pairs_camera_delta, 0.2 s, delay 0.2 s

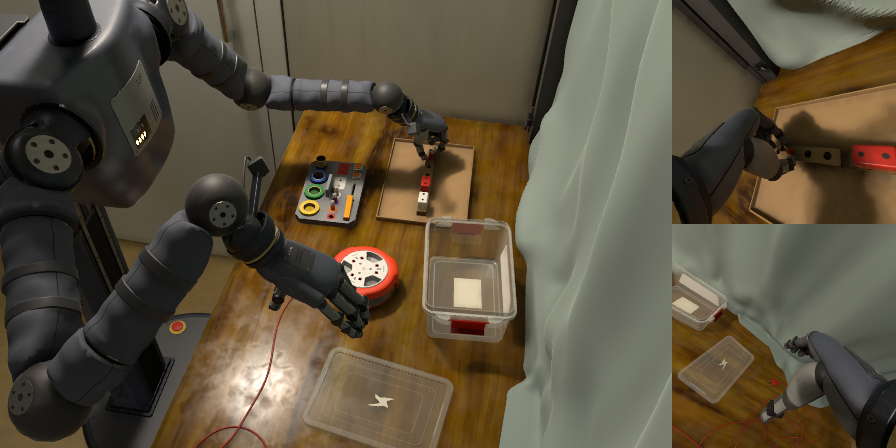R -25 115 923, 4 70 72, 98 11 -16, 96, tips 15 -12 123, 21 106 124, 4 106 125, -13 107 122, -28 104 102. L 235 -175 1681, 9 68 73, -93 32 -18, 11, tips 15 -28 124, 15 -66 125, 6 -43 74, -10 -40 66, -21 -39 60. Base. Camera 1123, -4 -70 -72

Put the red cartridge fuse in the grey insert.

R: position x=+0 y=+0 z=+0 | L: position x=+0 y=+0 z=+0 grip=-9 thumb thumb_x=+0 thumb_y=-7 thumb_z=+0 index index_x=+0 index_y=+6 index_z=+0 middle middle_x=+0 middle_y=+0 middle_z=+0 ring ring_x=+0 ring_y=+0 ring_z=+0 little little_x=+0 little_y=+0 little_z=+0 | base forward=+0 left=+0 turn_left=+0.0
